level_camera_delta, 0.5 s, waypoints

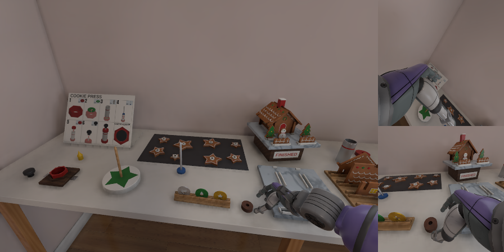R 241 503 434, -52 82 24, 42 0 91, 36, tips 15 12 124, 15 82 125, 6 43 74, -10 40 66. L -314 -44 259, 64 40 65, 72 0 -70, 96, tips 15 12 123, 21 -106 124, 4 -106 125, -13 -107 122. Base. Camera 550, 0 44 90, 100 0 0

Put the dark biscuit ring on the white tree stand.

R472538511500500500501t500500500i500500500m500500500r500500499
